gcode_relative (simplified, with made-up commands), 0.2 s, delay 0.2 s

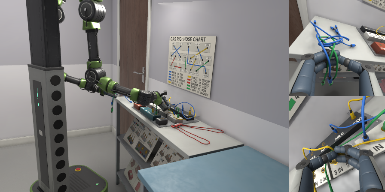R 419 -565 921, 77 -30 -56, -60 -63 -49, 0, tips 0 -8 128, 12 3 132, -12 3 128. L 414 -54 890, 77 -49 -41, -46 -87 19, 0, tips 0 3 129, 12 -2 131, -12 -3 130. Base. Camera -721 -1387 1334, 72 65 -24, 68 -73 3

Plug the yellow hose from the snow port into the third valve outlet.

T1 G91 G1 X-1.4 Y-2.1 Z-1.0 A0.0 B0.0 C0.0 S0.5
